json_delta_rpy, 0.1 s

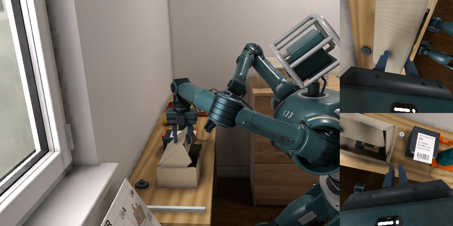R 403 -148 941, 57 3 -82, 39 -89 23, 12. L 493 6 954, 4 -1 -100, -100 3 -4, 41. Base. Camera 324 1243 1484, 16 -93 -32, -99 -14 -7

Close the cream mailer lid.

{"right": {"position": {"x": 6.8, "y": -6.6, "z": 3.3}, "rotation": {"roll": 0.1, "pitch": -1.8, "yaw": 5.2}, "grip": 0.23}, "left": {"position": {"x": -4.4, "y": -0.1, "z": -6.1}, "rotation": {"roll": -0.3, "pitch": -3.6, "yaw": 0.0}, "grip": 0.37}}
